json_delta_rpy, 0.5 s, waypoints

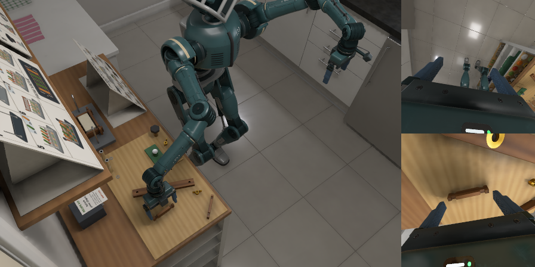R 417 -610 60, 17 -1 -99, 4 100 0, 110. L 540 210 391, 0 0 -100, 0 -100 0, 110. Base. Camera 962 -888 1403, -44 39 -81, 65 76 1

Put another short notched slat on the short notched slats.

{"right": {"position": {"x": 0.3, "y": 0.0, "z": -32.4}}, "left": {"position": {"x": 0.0, "y": -0.1, "z": 0.0}}, "base": {"forward": -0.2, "left": 0.1, "turn_left": 0.0}}
